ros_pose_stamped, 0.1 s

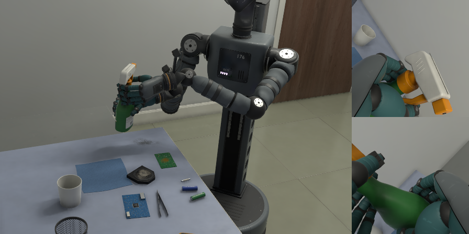R 508 -269 275, 98 0 -19, 0 -100 0, 44, tips 12 13 124, 20 71 125, 3 73 125, -12 74 122, -28 87 110. L 496 -280 368, 7 -99 -10, -99 -8 14, 22, tips 14 -31 121, 20 -68 123, 4 -68 123, -12 -82 121, -28 -103 103. Camera 1826 418 1078, -82 -31 -48, -38 92 6
right_pose: {position: {x: 0.5076, y: -0.2685, z: 0.2746}, orientation: {x: 0.771, y: -0.002, z: 0.637, w: 0.001}}
right_gripper: {position: 0.0441}
right_thumb: {thumb_x: 0.0121, thumb_y: 0.0129, thumb_z: 0.1242}
right_index: {index_x: 0.0200, index_y: 0.0713, index_z: 0.1250}
right_middle: {middle_x: 0.0034, middle_y: 0.0729, middle_z: 0.1253}
right_ring: {ring_x: -0.0124, ring_y: 0.0740, ring_z: 0.1219}
right_little: {little_x: -0.0278, little_y: 0.0873, little_z: 0.1098}
left_pose: {position: {x: 0.4961, y: -0.2795, z: 0.3683}, orientation: {x: 0.576, y: -0.464, z: 0.457, w: 0.494}}
left_gripper: {position: 0.0220}
left_thumb: {thumb_x: 0.0138, thumb_y: -0.0314, thumb_z: 0.1214}
left_index: {index_x: 0.0205, index_y: -0.0685, index_z: 0.1233}
left_middle: {middle_x: 0.0041, middle_y: -0.0683, middle_z: 0.1228}
left_ring: {ring_x: -0.0120, ring_y: -0.0817, ring_z: 0.1210}
left_little: {little_x: -0.0279, little_y: -0.1032, little_z: 0.1029}

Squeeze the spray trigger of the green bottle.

right_pose: {position: {x: 0.5078, y: -0.2687, z: 0.2754}, orientation: {x: 0.770, y: -0.002, z: 0.638, w: -0.002}}
right_gripper: {position: 0.0290}
right_thumb: {thumb_x: 0.0180, thumb_y: 0.0566, thumb_z: 0.1104}
right_index: {index_x: 0.0209, index_y: 0.0494, index_z: 0.1190}
right_middle: {middle_x: 0.0041, middle_y: 0.0598, middle_z: 0.1212}
right_ring: {ring_x: -0.0125, ring_y: 0.0661, ring_z: 0.1200}
right_little: {little_x: -0.0279, little_y: 0.0882, little_z: 0.1099}
left_pose: {position: {x: 0.4954, y: -0.2796, z: 0.3686}, orientation: {x: 0.577, y: -0.463, z: 0.456, w: 0.495}}
left_gripper: {position: 0.0039}
left_thumb: {thumb_x: 0.0174, thumb_y: -0.0504, thumb_z: 0.1154}
left_index: {index_x: 0.0206, index_y: -0.0511, index_z: 0.1194}
left_middle: {middle_x: 0.0041, middle_y: -0.0631, middle_z: 0.1224}
left_ring: {ring_x: -0.0120, ring_y: -0.0732, ring_z: 0.1205}
left_little: {little_x: -0.0280, little_y: -0.1034, little_z: 0.1032}
